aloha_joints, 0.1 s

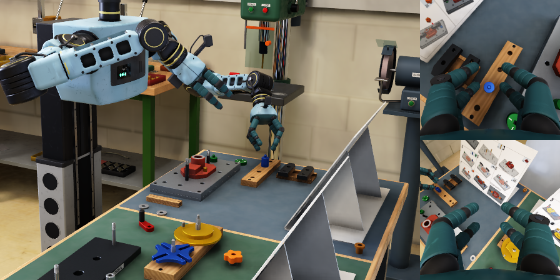R joints 64 79 -45 119 -83 61 -93, 510 -237 332, 56 49 -67, 66 -75 0, 34, tips 19 -25 131, 19 25 131, -19 25 131, -19 -26 131. L joints 15 48 -20 110 -107 66 -123, 499 184 96, 34 -57 -75, -86 -52 0, 34, tips 19 25 131, 19 -25 131, -19 -25 131, -19 25 132. Torso joints 780. Base. Camera 1067 -1564 655, -38 88 -29, 91 41 3
[0.270, 0.840, -0.351, 1.911, -1.864, 1.160, -2.141, 0.30, 0.019, 0.025, 0.131, 0.019, -0.025, 0.131, -0.019, -0.025, 0.131, -0.019, 0.025, 0.132, 1.123, 1.382, -0.786, 2.076, -1.444, 1.066, -1.617, 0.30, 0.019, -0.025, 0.131, 0.019, 0.025, 0.131, -0.019, 0.025, 0.131, -0.019, -0.026, 0.131, 0.780, 0.000, 0.000, 0.000]

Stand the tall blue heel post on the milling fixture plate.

[0.272, 0.842, -0.349, 1.905, -1.859, 1.162, -2.147, 0.30, 0.019, 0.025, 0.131, 0.019, -0.025, 0.131, -0.019, -0.025, 0.131, -0.019, 0.025, 0.132, 1.123, 1.377, -0.788, 2.073, -1.447, 1.068, -1.616, 0.30, 0.019, -0.025, 0.131, 0.019, 0.025, 0.131, -0.019, 0.025, 0.131, -0.019, -0.025, 0.131, 0.780, 0.000, 0.000, 0.000]
